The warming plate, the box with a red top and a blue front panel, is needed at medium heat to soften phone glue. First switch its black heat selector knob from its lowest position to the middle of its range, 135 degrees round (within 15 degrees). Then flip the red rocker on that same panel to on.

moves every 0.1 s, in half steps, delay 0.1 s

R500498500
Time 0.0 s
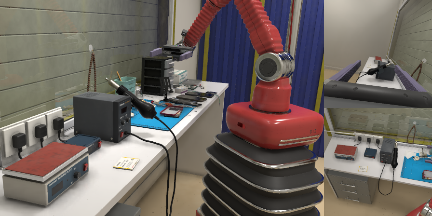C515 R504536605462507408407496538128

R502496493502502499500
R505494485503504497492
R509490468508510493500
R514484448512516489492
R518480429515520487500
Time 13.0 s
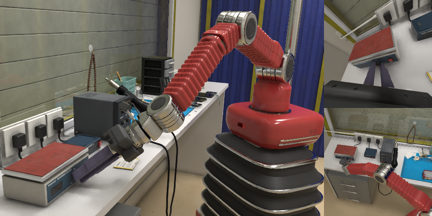C515 R448601440420558484532563571018

R504498502486506499508
hold
hold
hold
hold
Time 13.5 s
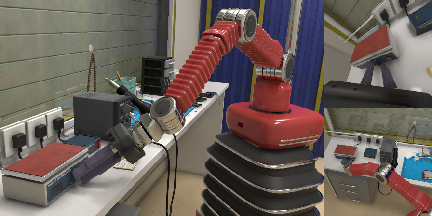C515 R449601440420557482534567566026

hold
R500498503509500498500
R500498503519498497500
R498498501527496495500
R498498501533496492500
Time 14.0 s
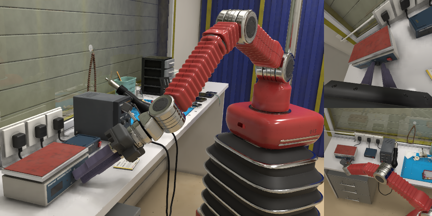C515 R449601441422561488534558574026

R498498501536496490500
R500500503536496490500
R500498503536496490500
R500498503536494490500
R501498502536494490500
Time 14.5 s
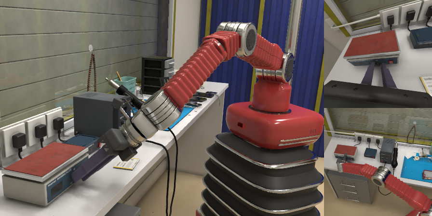C515 R449601441428569506535528590026

R498498501535496491500
R500498500527496492500
R500500503519498494500
R496496501514498498500
R498498501511498498500
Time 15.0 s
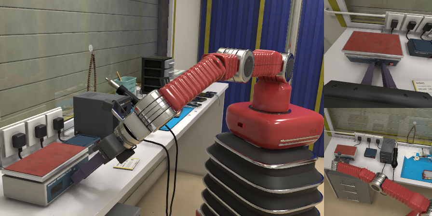C515 R449601441432571519533506594026

R501498502
R501498502503500500500
hold
R498498501500500500487
hold
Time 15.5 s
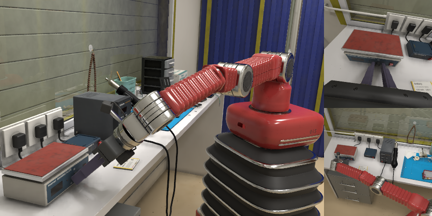C515 R449601441433571522532501595026

hold
hold
R501500502
hold
R501500502498502501495
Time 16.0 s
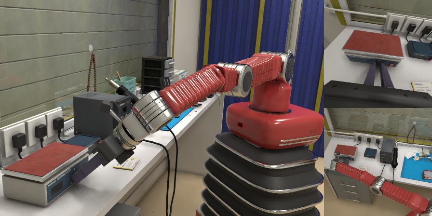C515 R449601441433571521532502595017

R500500500494502502500
R500500500490502504500
R501498502487502503500
R500498500484502503500
R500498500476504505500
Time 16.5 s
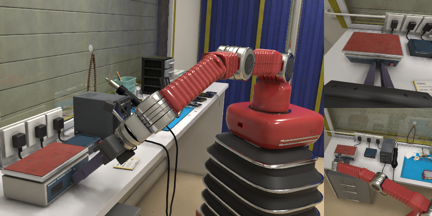C515 R449601441430570516533512594017

R500498500467506508500
R502498499464506510500
R503498500465506509500
R503498500464508507500
R503498500466508506500
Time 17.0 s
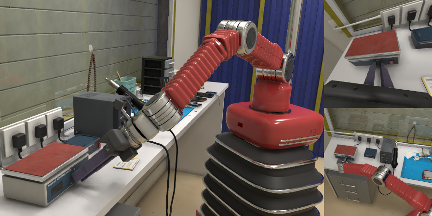C515 R448601441425566498533540585017

R503498500466508506500
R503498500467506505500
R504498502469506503500
R504498502477506501510
R504498502489504499508
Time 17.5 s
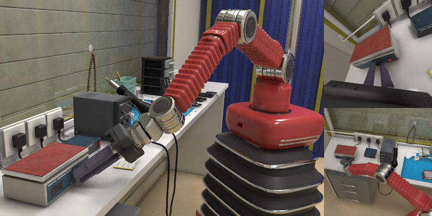C515 R448600440420557482532567566018

hold
hold
hold
hold
hold
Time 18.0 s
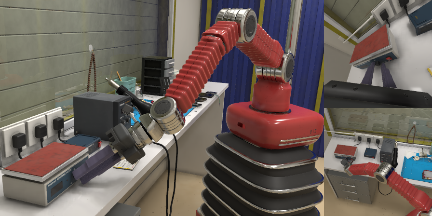C515 R449601440420557481533568565026

hold
hold
hold
R510494502504500499500
R521490506510498496500
R526488509522498494500
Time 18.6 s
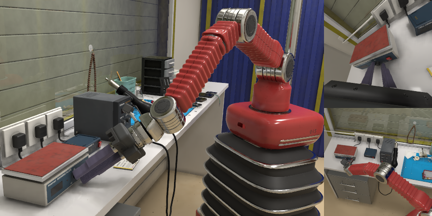C515 R449600440420558482534567566026

R527488513532496491475
R529492515536496490500
R524494519536496490500
R520498520539496490500
R516498521539494490500
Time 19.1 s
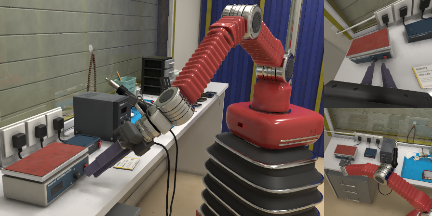C515 R457598444426567498535541584024

R509500519538494488500
R501500520536496490500
R496504522536496490500
R489502520535496491500
R483502517524498495500
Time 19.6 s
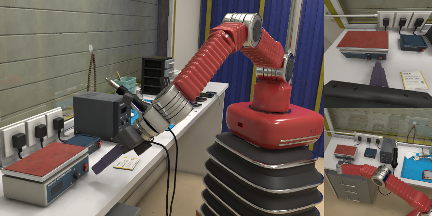C515 R458599450432571518533507594000

R479502513
R481498509
R484498506
R490498504
R493498504
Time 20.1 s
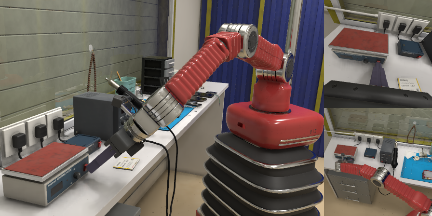C515 R454600452433571523532500595000

hold
hold
R503496500500500500540
R516490497500500500540
R533476490500500500540
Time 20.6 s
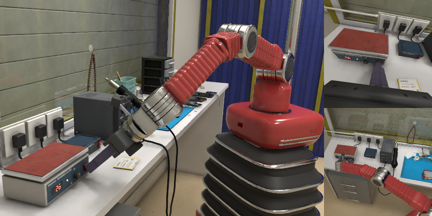C515 R454599452433571523532499595000

R547462483500500500540
R557448480500500500540
R561440479500500500540
R555438481500500500540
R548446485500502500540
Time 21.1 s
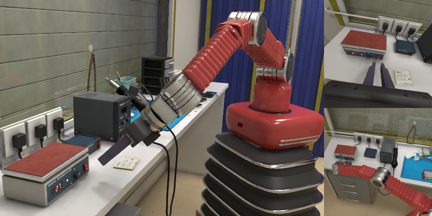C515 R468588447433570523532500595028

R533460490499502498540
R520474493502500499540
R507486499502500499540
R502494499500500500540
R498498501500500500540
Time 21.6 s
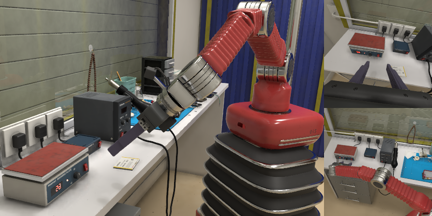C515 R474580445433571523532499595073

R500500500500500500540
R500498500500500500540
R500498500500500500532
hold
hold
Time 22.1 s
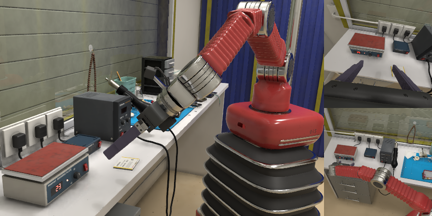C515 R474580445433571523532499595114

hold
hold
hold
hold
hold
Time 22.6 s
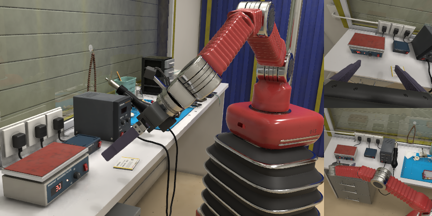C515 R474580445433571523532499595128

hold
hold
hold
hold
hold
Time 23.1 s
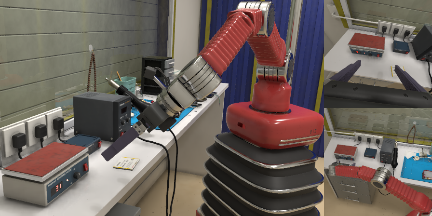C515 R474580445433571523532499595128

hold
hold
hold
hold
hold
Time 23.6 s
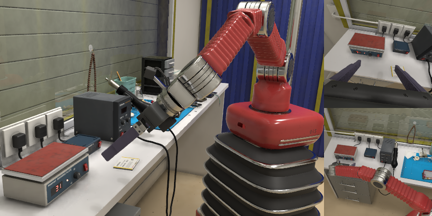C515 R474580445433571523532499595128

done
